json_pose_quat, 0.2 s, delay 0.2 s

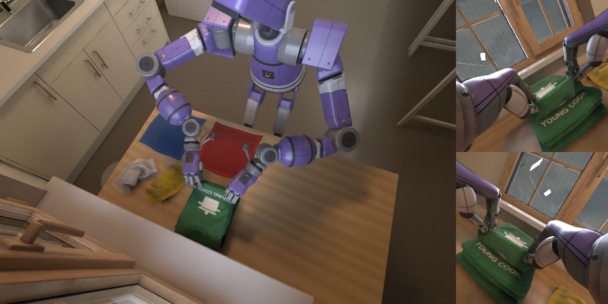R 590 -94 933, 43 27 -86, 85 21 49, 0, tips 20 36 124, 22 53 127, 4 50 127, -12 47 122. L 590 34 933, 43 -27 -86, -85 21 -49, 1, tips 14 -35 124, 22 -50 126, 3 -51 127, -13 -48 122. Base. Camera 786 194 1816, -37 -24 -90, -39 92 -8
{"right": {"position": [0.590, -0.094, 0.933], "rotation": [0.096, 0.580, 0.771, 0.244], "gripper": 0.000, "thumb": [0.020, 0.036, 0.124], "index": [0.022, 0.053, 0.127], "middle": [0.004, 0.050, 0.127], "ring": [-0.012, 0.047, 0.122]}, "left": {"position": [0.590, 0.034, 0.933], "rotation": [0.094, -0.578, 0.773, -0.245], "gripper": 0.001, "thumb": [0.014, -0.035, 0.124], "index": [0.022, -0.050, 0.126], "middle": [0.003, -0.051, 0.127], "ring": [-0.013, -0.048, 0.122]}, "base": [0.000, 0.000, 0.000]}

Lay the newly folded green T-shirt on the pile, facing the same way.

{"right": {"position": [0.575, -0.093, 0.914], "rotation": [0.062, 0.591, 0.778, 0.206], "thumb": [0.021, 0.081, 0.098], "index": [0.017, 0.021, 0.110], "middle": [0.006, 0.033, 0.117]}, "left": {"position": [0.576, 0.034, 0.914], "rotation": [0.063, -0.588, 0.781, -0.203], "gripper": 0.000, "thumb": [0.022, -0.078, 0.099], "index": [0.017, -0.021, 0.109], "middle": [0.006, -0.033, 0.117], "ring": [-0.013, -0.047, 0.122]}}
